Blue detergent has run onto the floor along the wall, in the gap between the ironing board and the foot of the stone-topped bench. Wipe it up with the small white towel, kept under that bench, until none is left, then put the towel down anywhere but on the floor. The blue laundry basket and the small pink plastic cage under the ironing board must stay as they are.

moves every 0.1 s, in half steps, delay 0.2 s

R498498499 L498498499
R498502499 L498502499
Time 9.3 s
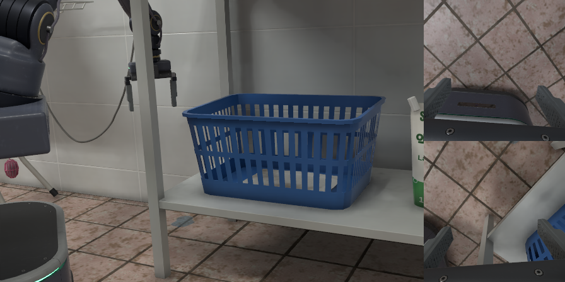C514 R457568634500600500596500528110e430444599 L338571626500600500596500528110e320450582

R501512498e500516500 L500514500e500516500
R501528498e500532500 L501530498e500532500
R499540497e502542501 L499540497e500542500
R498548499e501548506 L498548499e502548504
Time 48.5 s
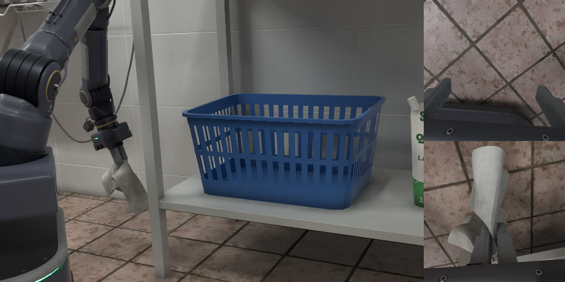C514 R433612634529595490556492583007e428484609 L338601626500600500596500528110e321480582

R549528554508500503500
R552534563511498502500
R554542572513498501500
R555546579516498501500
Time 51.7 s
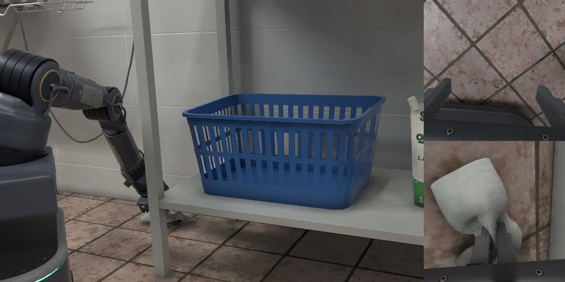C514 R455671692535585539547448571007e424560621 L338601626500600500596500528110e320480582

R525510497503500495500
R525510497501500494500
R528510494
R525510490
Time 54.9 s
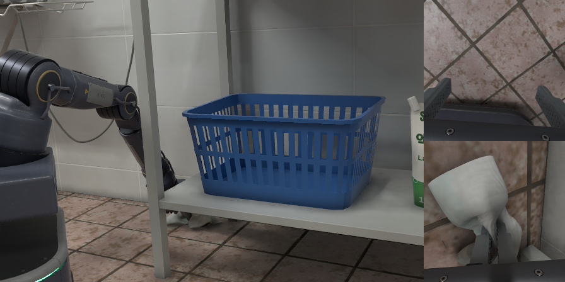C514 R476668684541584534545448573007e434557619 L338601626500600500596500528110e320480582

R494448494
R492444490496502502500
R487438483492502505500
R479434473487502506500
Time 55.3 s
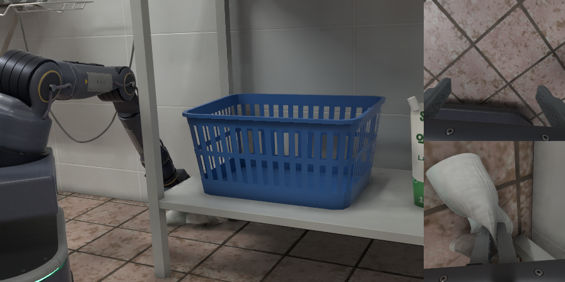C514 R475658682541585532546450573007e434543622 L338601626500600500596500528110e320480582

R468428464484500507500
R457426452483500508500
R450430443483502508500
R443432436481504507500
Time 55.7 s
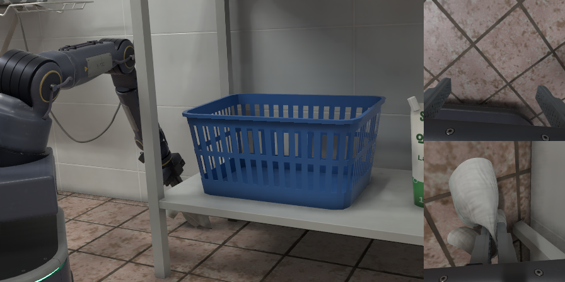C514 R470645676537590525549459577007e436528622 L338601626500600500596500528110e320480582

R442440431482504506500
R438440429482502506500
R438444429482502506500
R437446428483502504500
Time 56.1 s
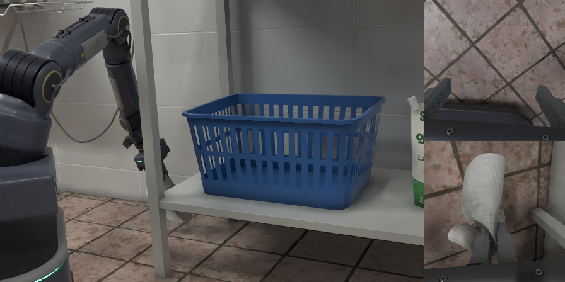C514 R456629660532594511552473581007e433504618 L338601626500600500596500528110e320480582

R437448428483504504500e489444476
R438450429483504504500e491450476
R446458436485502502500e489458479
R450464443486502503500
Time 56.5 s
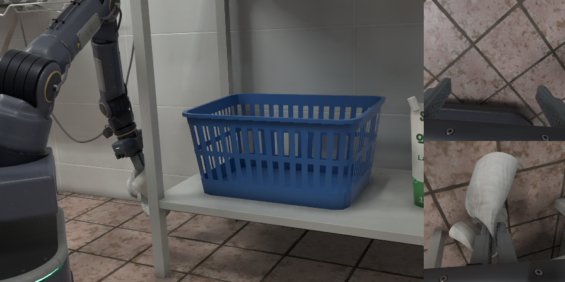C514 R442618645530595499555484582007e429491613 L338601626500600500596500528110e320480582

R459470456489502503500
R471478468
R484488483497500501500
R497496493497500501500
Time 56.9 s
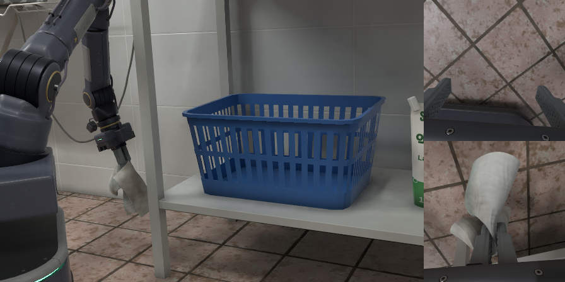C514 R433612635528595491556491583007e427484610 L338601626500600500596500528110e320480582

hold
hold
hold
hold
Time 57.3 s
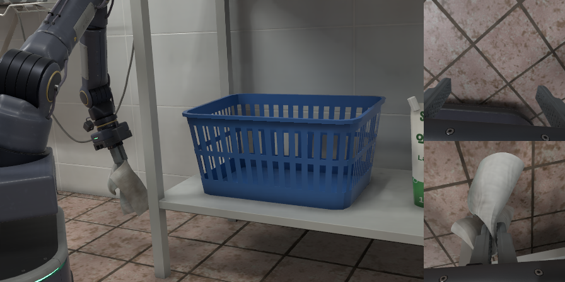C514 R433612634528595490556492583007e427484609 L338601626500600500596500528110e321480582

hold
R500498500
hold
hold
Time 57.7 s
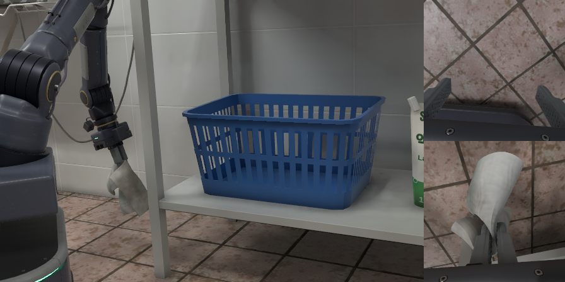C514 R433612634528595490556492583007e427484609 L338601626500600500596500528110e320480582

hold
hold
hold
hold
